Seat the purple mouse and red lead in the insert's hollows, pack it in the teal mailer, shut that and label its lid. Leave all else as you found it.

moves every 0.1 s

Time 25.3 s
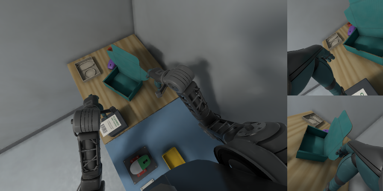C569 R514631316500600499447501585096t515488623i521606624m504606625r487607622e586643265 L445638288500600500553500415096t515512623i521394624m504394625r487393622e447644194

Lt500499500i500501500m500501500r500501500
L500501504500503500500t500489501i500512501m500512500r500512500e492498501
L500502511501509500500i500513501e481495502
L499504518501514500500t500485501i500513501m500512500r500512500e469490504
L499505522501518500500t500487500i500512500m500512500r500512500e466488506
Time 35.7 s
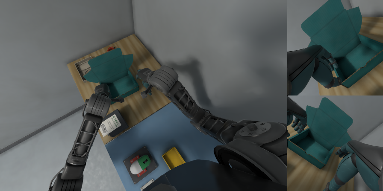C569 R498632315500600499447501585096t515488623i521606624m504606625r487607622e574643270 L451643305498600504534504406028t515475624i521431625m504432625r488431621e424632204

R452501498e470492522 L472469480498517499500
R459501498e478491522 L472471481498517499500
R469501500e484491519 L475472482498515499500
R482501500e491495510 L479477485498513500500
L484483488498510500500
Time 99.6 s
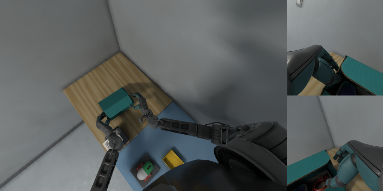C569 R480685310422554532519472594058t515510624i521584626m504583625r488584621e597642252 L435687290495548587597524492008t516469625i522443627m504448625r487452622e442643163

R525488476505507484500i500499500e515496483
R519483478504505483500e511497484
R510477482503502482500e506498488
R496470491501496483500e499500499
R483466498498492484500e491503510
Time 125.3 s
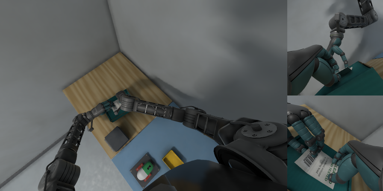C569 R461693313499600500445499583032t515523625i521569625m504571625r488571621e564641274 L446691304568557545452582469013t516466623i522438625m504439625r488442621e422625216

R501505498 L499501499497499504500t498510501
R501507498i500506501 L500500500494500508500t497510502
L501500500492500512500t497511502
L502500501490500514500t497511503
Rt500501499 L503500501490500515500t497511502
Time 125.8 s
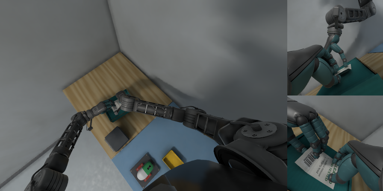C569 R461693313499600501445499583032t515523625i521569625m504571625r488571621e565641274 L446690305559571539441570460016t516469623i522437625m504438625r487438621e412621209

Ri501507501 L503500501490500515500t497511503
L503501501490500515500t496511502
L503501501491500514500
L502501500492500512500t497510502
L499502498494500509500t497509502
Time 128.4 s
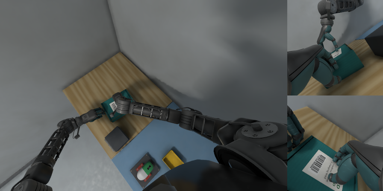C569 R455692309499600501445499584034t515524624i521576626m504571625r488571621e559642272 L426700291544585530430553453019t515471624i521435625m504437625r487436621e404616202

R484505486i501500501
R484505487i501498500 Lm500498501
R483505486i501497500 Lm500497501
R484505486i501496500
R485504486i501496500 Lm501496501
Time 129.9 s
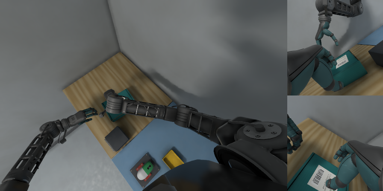C569 R450669306499600500445500584062t515508624i521586625m504586625r488586621e553639277 L417682284544585529429553453050t515486624i521420625m504420625r488420622e393605189

hold
Ri500499500
hold
hold
hold
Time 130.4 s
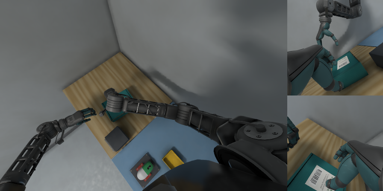C569 R451668306500600500445500583062t515508624i521585625m504586625r488586621e554638278 L416681284544585529429553453050t515486624i521420625m504420625r488420622e392604189

hold
hold
hold
hold
hold
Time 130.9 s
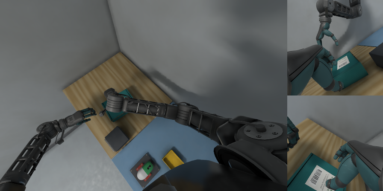C569 R451668306500600500445500583062t515508624i521585625m504586625r488586621e554638278 L416681284544585529429553453050t515486624i521420625m504420625r488420622e392604189

done
